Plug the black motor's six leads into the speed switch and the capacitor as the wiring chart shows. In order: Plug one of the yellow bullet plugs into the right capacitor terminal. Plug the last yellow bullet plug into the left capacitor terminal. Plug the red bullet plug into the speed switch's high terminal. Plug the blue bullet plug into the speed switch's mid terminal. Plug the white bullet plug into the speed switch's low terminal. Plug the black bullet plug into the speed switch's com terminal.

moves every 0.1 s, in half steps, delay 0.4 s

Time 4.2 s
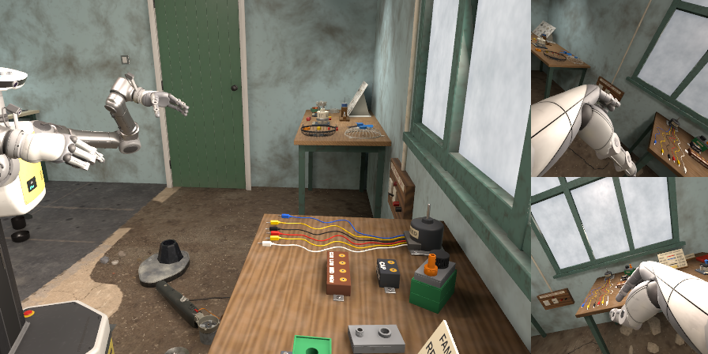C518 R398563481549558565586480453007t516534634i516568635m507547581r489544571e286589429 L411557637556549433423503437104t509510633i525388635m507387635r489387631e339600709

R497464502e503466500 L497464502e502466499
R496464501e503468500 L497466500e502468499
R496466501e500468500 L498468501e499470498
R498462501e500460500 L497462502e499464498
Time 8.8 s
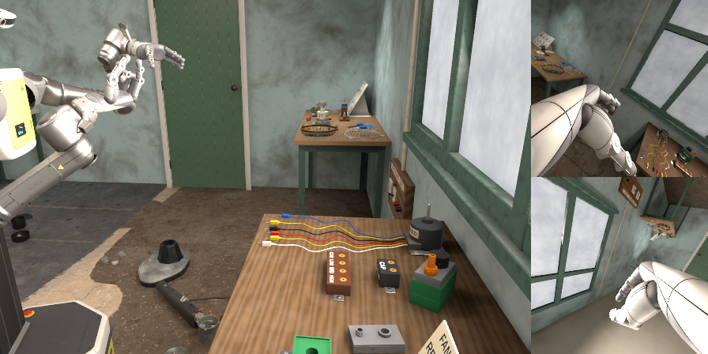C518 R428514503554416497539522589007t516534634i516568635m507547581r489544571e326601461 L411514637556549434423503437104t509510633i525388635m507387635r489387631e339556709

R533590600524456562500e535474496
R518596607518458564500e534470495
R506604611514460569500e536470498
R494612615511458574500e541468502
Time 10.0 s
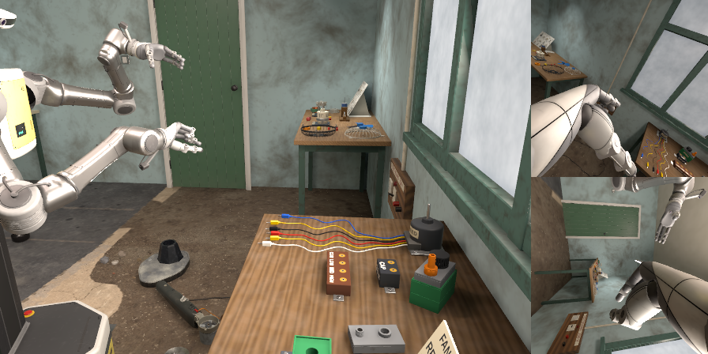C518 R442588577565561545480457588007t516534634i516568635m507547581r489544571e359587474 L411514637556549434423503437104t509510633i525388635m507387635r489387631e339556709

R453514500464492555500e548452541
R460504493468494547500e540456537
R467496490472496539500e534462532
R473492490474498529500
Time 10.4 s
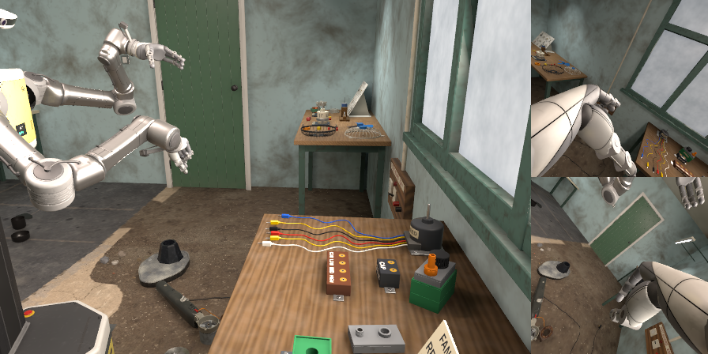C518 R427604586509595530491471595007t516534634i516568635m507547581r489544571e372576482 L411514637556549434423503437104t509510633i525388635m507387635r489387631e339556709

R478492491480498523500
R485492494486498515500
R491494494492498509500 L497498500
R495496496
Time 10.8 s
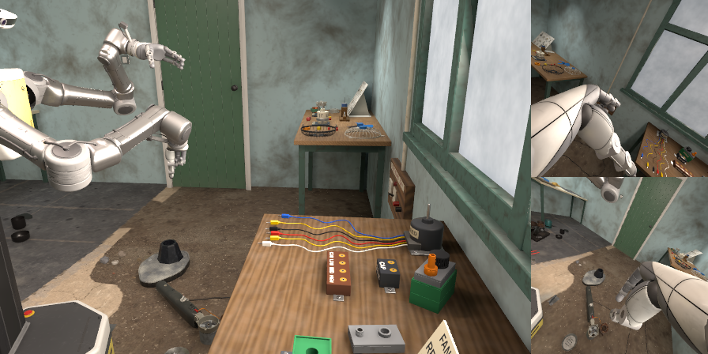C518 R416605584473596505494493600007t516534634i516568635m507547581r489544571e379568488 L411514637556549433423503437104t509510633i525388635m507387635r489387631e339556709

hold
hold
hold
hold
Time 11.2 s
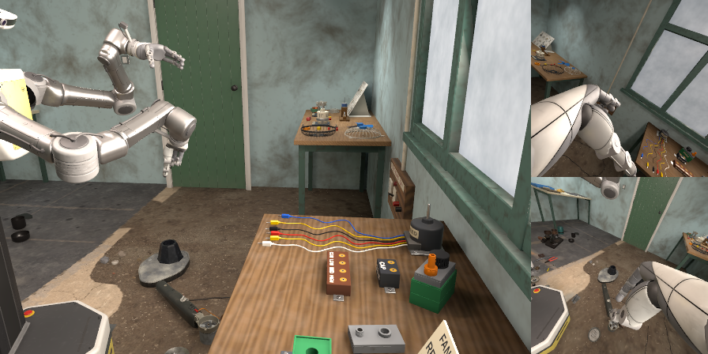C518 R414604582466594498493500600007t516534634i516568635m507547581r489544571e381565490 L411514638556549433423503437104t509510633i525388635m507387635r489387631e339556709

hold
R499498498
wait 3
B502498499
B508494498
B514490496
B520485493
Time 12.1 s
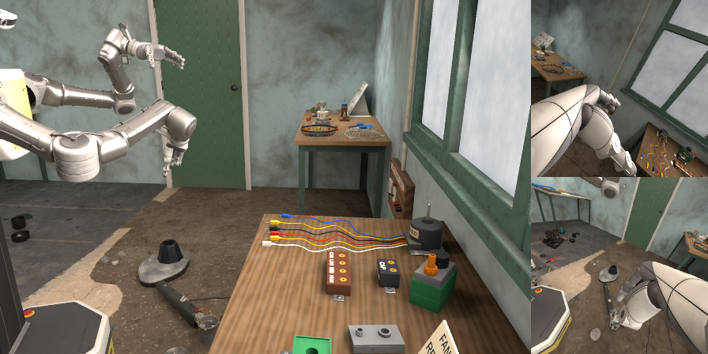C518 R414604582466594498493500600007t516534634i516568635m507547581r489544571e381565490 L411514638556549433423503437104t509510633i525388635m507387635r489387631e339556709

B526480491
B532476490
B536472488
B540469486
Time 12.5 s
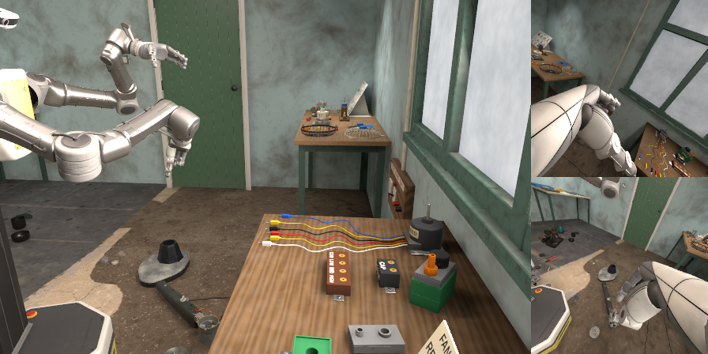C518 R420604578466594498494500600007t516534634i516568635m507547581r489544571e386566486 L418514633556549433422503438104t509510633i525388635m507387635r489387631e347556705

B544466486
B547464485
B549463484
B551461483
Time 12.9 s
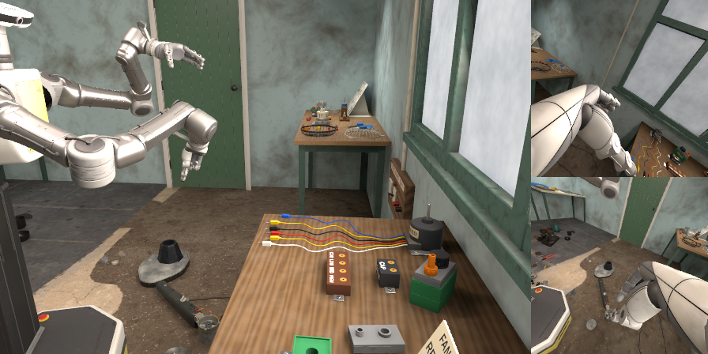C518 R438604563466594499498500600007t516534634i516568635m507547581r489544571e401565473 L438514619553549431420503441104t509510633i525388635m507387635r489387631e369556693

B552460483
B551461483
B550462483
B548463484
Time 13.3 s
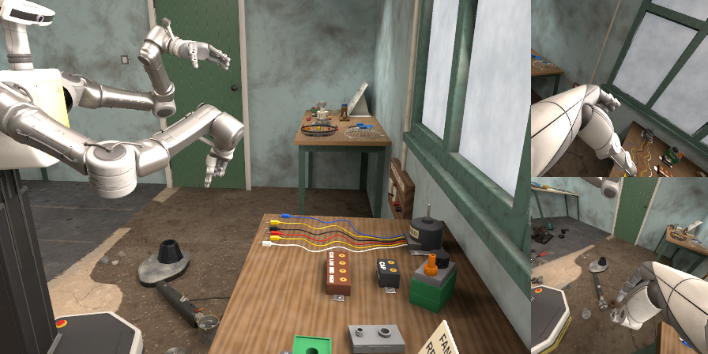C518 R461604543466594501503500600007t516534634i516568635m507547581r489544571e420565455 L464514598550549428417503445104t509510633i525388635m507387635r489387631e399556676

B546465485
B543467486
B539470487
B534474489
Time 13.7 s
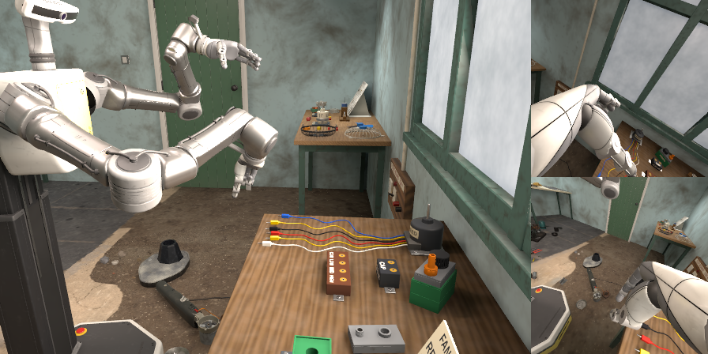C518 R484604520466594503508500600007t516534634i516568635m507547581r489544571e438565434 L490514575546549426414503449104t509510633i525388635m507387635r489387631e429556657

B529478490
B523482492
B517487494
B511492496
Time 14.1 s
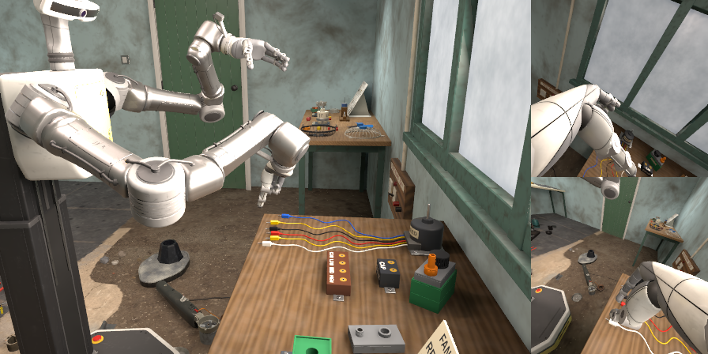C518 R501604502466594504512500599007t516534634i516568635m507547581r489544571e452565418 L509514557543549424412503452104t509510633i525388635m507387635r489387631e451556641

B506496498
B507500499
B515502497
B526503494
